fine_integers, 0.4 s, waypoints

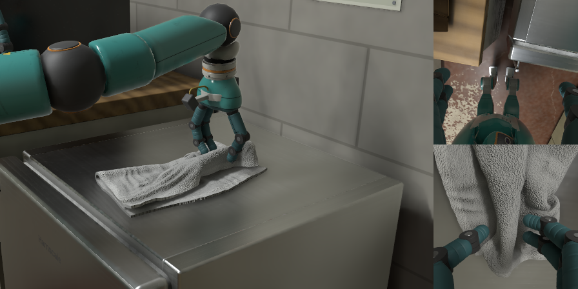R 688 -394 894, 10 3 -99, -1 100 3, 40, tips 0 -29 145, 12 28 146, -12 28 147. L 438 -28 1057, 0 0 -100, 0 -100 0, 126, tips 0 75 145, 12 -74 147, -12 -74 147. Camera -43 -1039 1256, 70 63 -34, 68 -74 3
68831,-39354,89398,-131,30402,481,4027,0,-2893,14477,1151,2842,14587,-1152,2847,14653,43828,-2750,105665,31415,2,-13,12610,0,7513,14545,1151,-7404,14655,-1151,-7405,14655

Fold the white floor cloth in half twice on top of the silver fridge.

68806,-39408,89024,-133,30303,574,3905,0,-2633,14549,1151,2608,14623,-1152,2543,14656,43832,-2736,105665,31415,3,-11,12610,0,7513,14545,1151,-7404,14655,-1152,-7405,14655
